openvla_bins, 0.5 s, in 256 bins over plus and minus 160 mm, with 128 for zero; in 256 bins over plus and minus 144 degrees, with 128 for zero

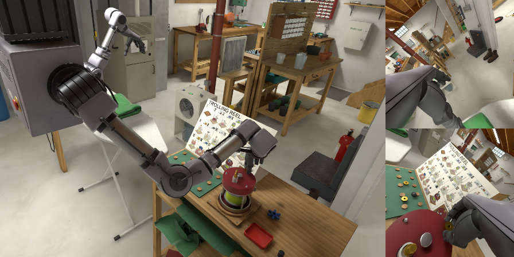R 224 164 1025, -7 87 50, 17 -48 86, 15, tips 14 32 123, 22 63 125, 5 62 124, -11 40 63, -27 38 57. L -336 -438 1459, -7 86 51, -73 30 -61, 96, tips 15 12 123, 26 -105 124, 5 -106 125, -16 -106 122, -40 -102 103. Base. Camera 805, 7 -86 -51

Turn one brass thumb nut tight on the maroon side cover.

129 127 129 124 173 154 2 129 125 130 128 130 129 128 129 130 128 129 125 128 129 126 128 128 128 128 128 128 255 128 128 128 128 128 128 128 128 128 128 128 128 128 128 128 128 128 128
